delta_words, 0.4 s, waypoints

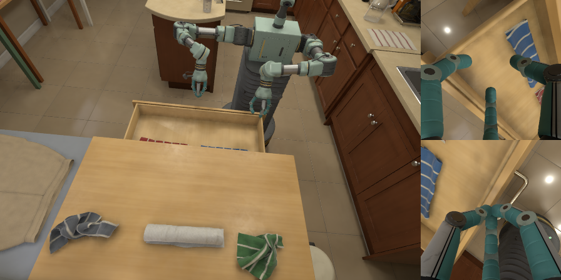R -4 940 989, -3 93 -37, 8 38 92, 0, tips 0 -6 147, 7 5 147, -6 5 147. L 347 933 861, -4 88 -47, -7 -47 -88, 60, tips 0 38 146, 33 -19 147, -33 -19 147. Base. Camera 1848, 6 82 58, 100 -7 0

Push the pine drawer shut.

R left 5 down 4 near 2 tipaway 0t500505498i495497497m506496497 L left 5 down 2 near 2 tipaway 0 open 1t500500500i500500500m499499500 B501499500
